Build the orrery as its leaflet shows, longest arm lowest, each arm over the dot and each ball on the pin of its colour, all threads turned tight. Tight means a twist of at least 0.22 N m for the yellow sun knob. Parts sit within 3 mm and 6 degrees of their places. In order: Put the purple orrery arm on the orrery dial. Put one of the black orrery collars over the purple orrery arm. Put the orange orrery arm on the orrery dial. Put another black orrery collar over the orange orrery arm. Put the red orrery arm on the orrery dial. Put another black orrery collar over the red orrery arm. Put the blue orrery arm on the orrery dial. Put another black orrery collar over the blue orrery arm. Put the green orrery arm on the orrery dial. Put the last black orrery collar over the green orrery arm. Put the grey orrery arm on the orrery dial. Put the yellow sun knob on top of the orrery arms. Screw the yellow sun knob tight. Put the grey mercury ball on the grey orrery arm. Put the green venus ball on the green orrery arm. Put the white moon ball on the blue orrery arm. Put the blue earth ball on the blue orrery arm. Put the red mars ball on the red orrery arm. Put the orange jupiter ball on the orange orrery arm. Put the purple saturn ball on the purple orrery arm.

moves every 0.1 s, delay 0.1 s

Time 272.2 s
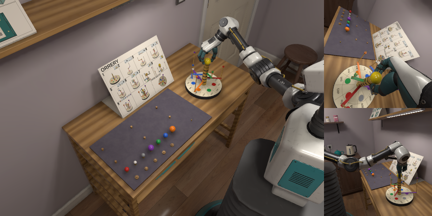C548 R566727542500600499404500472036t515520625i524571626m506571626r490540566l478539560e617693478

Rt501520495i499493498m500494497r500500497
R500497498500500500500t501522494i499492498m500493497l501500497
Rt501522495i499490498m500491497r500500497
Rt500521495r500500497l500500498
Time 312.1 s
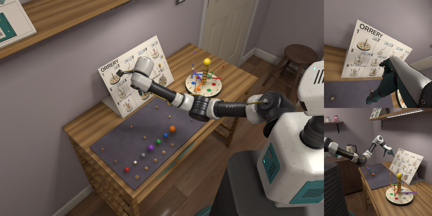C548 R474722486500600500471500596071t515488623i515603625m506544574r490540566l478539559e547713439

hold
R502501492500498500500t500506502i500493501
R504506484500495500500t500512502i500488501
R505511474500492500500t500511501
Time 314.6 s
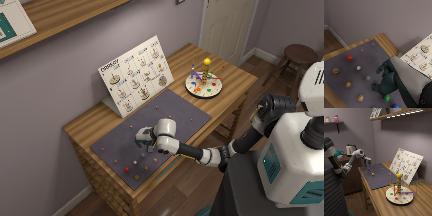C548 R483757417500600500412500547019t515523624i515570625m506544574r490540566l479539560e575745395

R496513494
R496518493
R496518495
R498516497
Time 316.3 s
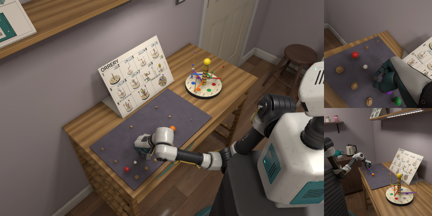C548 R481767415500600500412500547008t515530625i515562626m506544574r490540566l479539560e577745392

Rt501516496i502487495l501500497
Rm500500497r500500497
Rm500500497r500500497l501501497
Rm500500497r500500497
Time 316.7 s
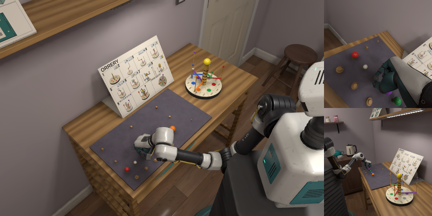C548 R481767415500600500412500547006t515532624i516560625m506544572r490540563l479539557e577745392

Rm500500497r500500497
Rm500500497r500500497l500500498
hold
R500494499m500500497r500501497l500500498
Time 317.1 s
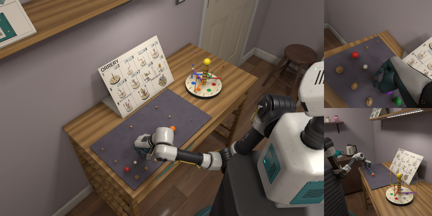C548 R481767415500600500412500547006t515532624i516561625m506544567r490540559l479540554e577745392

R500487499
R498477501m500500497l500501498
R495468505500498500500
R489464512500497500500m500501498r499501499
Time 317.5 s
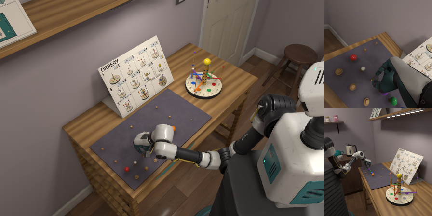C548 R480761415500600500412500547006t515532624i516561625m506544564r491541557l479541552e575745392

R481463521500495500500
R475464527500494500500
R472464530500493500500t502514496r500502499l500501500
R472465530500493500500
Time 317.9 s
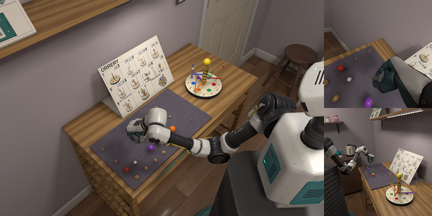C548 R472747424500600500409500541006t515532624i516561625m507545563r490541556l478541551e564740403

R473464529500493501500
R473464529500493501500
R473464529500493501500
R474466528500493501500
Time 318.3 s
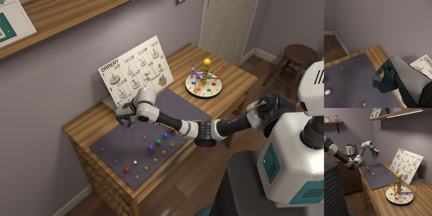C548 R460734436500600500405500531006t515532624i516561625m507545563r490543556l478542551e551729416

R478470524500494501500
R483477518500495500500
R489483512
R494489507501498501500
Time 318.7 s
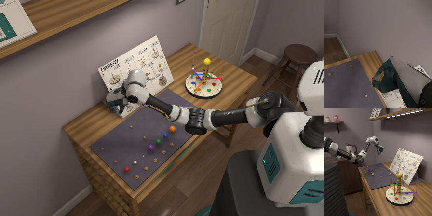C548 R451724446501600499403501523006t515532624i516561625m507545563r490543556l478542551e541717424

R498494503
hold
hold
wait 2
R501498498
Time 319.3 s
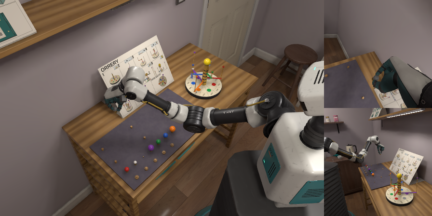C548 R450722447500600500403500522006t515532624i516561625m507545563r490543556l478542551e540715425

hold
R501498498
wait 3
B499499499
B497495494
B494489486
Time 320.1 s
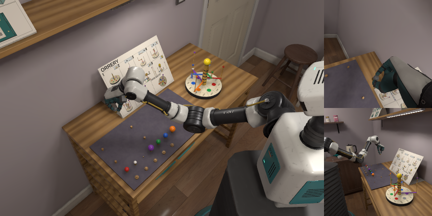C548 R450722448500600500403500523006t515532624i516561625m507545563r490543556l478542551e540715425

B490483479
B486478472
B483474466
B481470460
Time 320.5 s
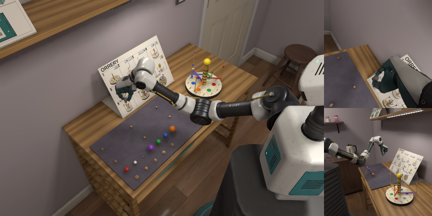C548 R462722467500600500404500529006t515532624i516561625m507545563r490543556l478542551e549715436

B478467456
B476465452
B475463450
B475462450
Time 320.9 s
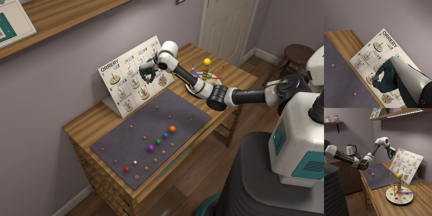C548 R490722501500600500409500542006t515532624i516561625m507545563r490543556l478542551e569715457

B475462450
B476463450
B477464452
B478466455
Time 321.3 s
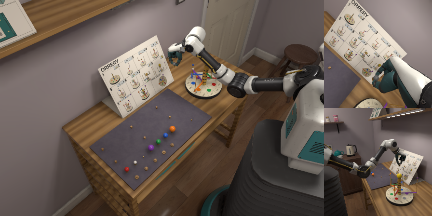C548 R525722534500600500417500556006t515532624i516561625m507545563r490543556l478542551e597715478

B481470461
B483474466
B486478471
B490484478
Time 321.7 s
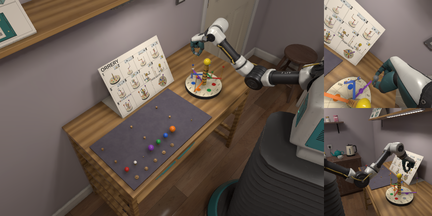C548 R555722555500600500424500565006t515532624i516561625m507545563r490543556l478542551e621715491

B493489485
B496494492
hold
hold
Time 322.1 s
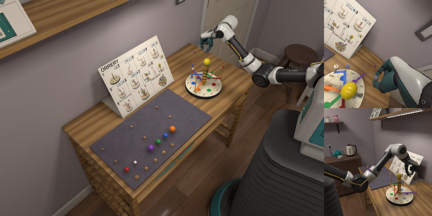C548 R565722561500600500427500568006t515532624i516561625m507545563r490543556l478542551e631715496

hold
hold
hold
hold
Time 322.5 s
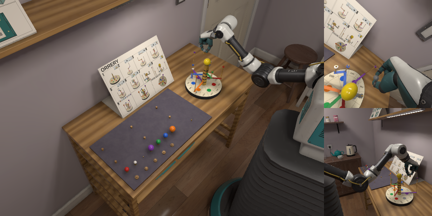C548 R565722561500600500427500568006t515532624i516561625m507545563r490543556l478542551e631715496

hold
hold
R505499493
R511500487
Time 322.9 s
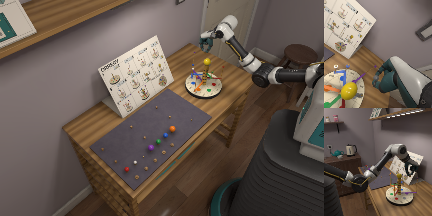C548 R565722561500600500427500568006t515532624i516561625m507545563r490543556l478542551e631715496

R516501481
R518500478
R516501480
R511500485
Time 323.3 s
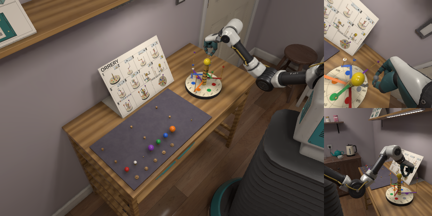C548 R571723553500600501427499568006t515532624i516561625m507545563r490543556l478542551e638720495

R505499491
hold
hold
hold
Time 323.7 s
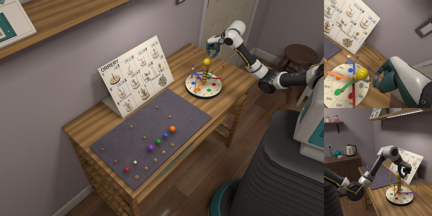C548 R573723551500600500427500568006t515532624i516561625m507545563r490543556l478542551e641723494

hold
R501498499500501500500
R502498499
R501498499
R501498499
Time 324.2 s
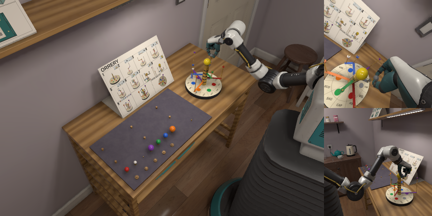C548 R574723551500600500427500569006t515532624i516561625m507545563r490543556l478542551e641723494

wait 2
R500499498
R500501498
R500503498
R501504498
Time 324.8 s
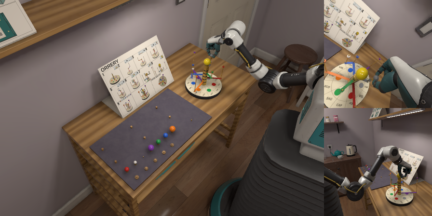C548 R573724551500600500427500569006t515532624i516561625m507545563r490543556l478542551e641723494

R501504498
R500503499
R500502499
R500502498
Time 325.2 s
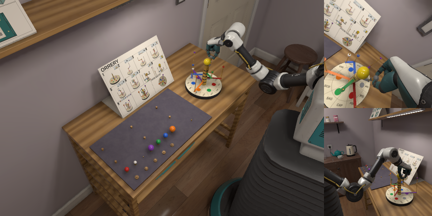C548 R574726551500600500427500569006t515532624i516561625m507545563r490543556l478542551e642724493

R501503498
R501503499
R500503499
R500503499
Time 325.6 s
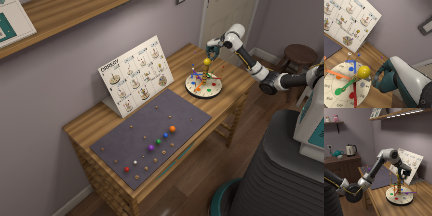C548 R574728551500600500427500569006t515532624i516561625m507545563r490543556l478542551e643725493

hold
hold
R500498499
hold
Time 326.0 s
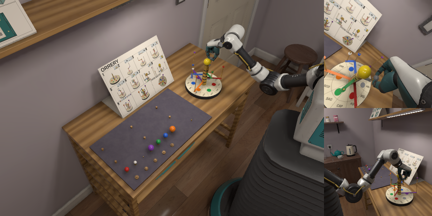C548 R573729551500600500427500569006t515532624i516561625m507545563r490543556l478542551e643725493

hold
R501498498
hold
hold
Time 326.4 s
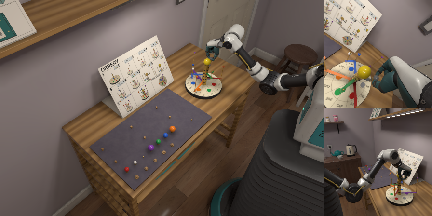C548 R573729551500600500427500569006t515532624i516561625m507545563r490543556l478542551e643725493

Rt500507498i501494498
Rt500499500i500499500
Rt500498500i500502500
Rt500496500i500504500
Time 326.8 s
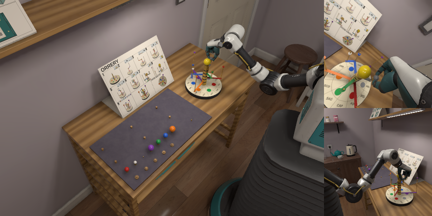C548 R574729551500600500427500569007t515531624i515561625m507545563r490543556l478542551e643725493

hold
hold
Rm500498503r500498504l501498502
Ri500501500m500499503r500499504l500499503
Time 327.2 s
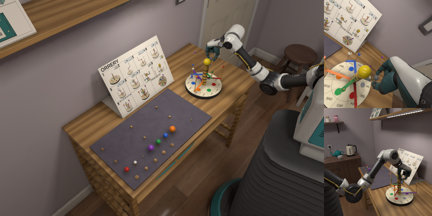C548 R574729551500600500427500569013t515528624i515565625m507545563r490543556l478542551e643725493

R500494499m500499507r500498507l501498506
R500487499m500500504l500500504
R500478498r500500504l500499502
R499470496m500499504r500500502l500500502
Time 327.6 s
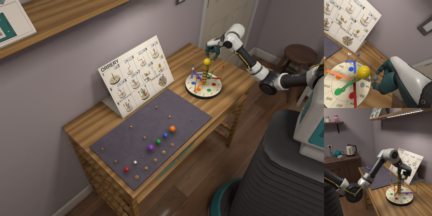C548 R574727551500600500427500569013t515528624i515566625m507544569r490541562l479540556e642724493

R496470491500498500500t500493500i500507500r500500502
R491477484500497500500
R486487476500496499500m500501502r500500502l500500501
R483494471500495499500
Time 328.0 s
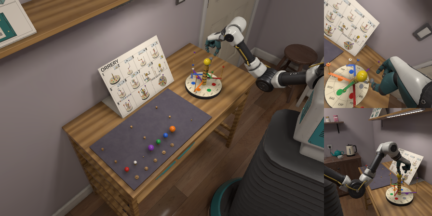C548 R572717548500600500426500567019t515523624i516571625m507543573r490541565l478540558e636721494

R484497472500495500500
R488498479500496500500l501499501
R494498487
R498498494500499500500
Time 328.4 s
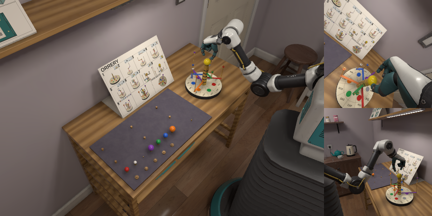C548 R566716538500600500422500562023t515521624i515573625m507544574r490541566l478539559e629722487

hold
hold
B500500503
B501502514
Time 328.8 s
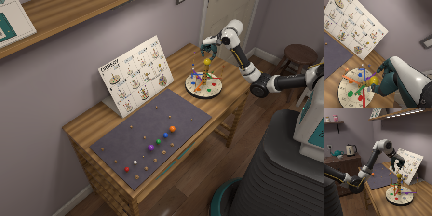C548 R565716537500600500421500561023t515521624i515573625m507544574r490541566l479539560e628722486

B502504528
B503505541
B504506553
B505507562
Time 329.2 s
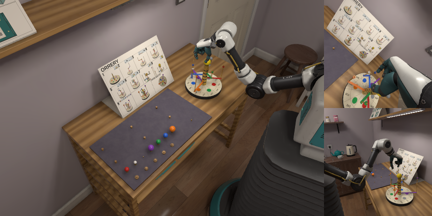C548 R553716528500600500417500555023t515521624i515573625m507544574r490541566l479539560e620722482

B506508569
B506509572
B505509571
B505508568
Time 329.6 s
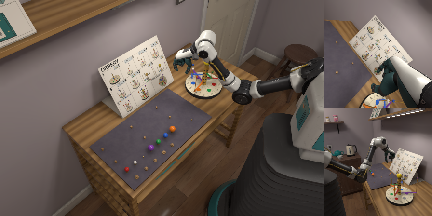C548 R525716504500600500407500537023t515521624i515573625m507544574r490541566l479539560e600722472

B504508563
B504507552
B503505541
B502503527
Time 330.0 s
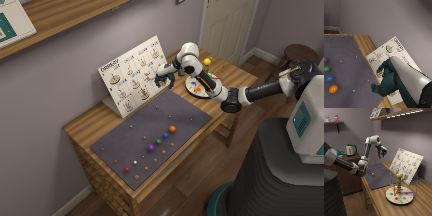C548 R505716475500600500402500519023t515521624i515573625m507544574r490541566l479539560e584722459

B501501513
hold
hold
hold
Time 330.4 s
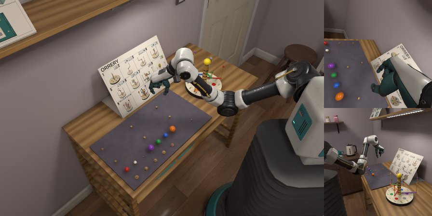C548 R500716467500600500401500514023t515521624i515573625m507544574r490541566l479539560e580722455

hold
R500505493500499500500
R500514487500498500500
R501525479500497500500
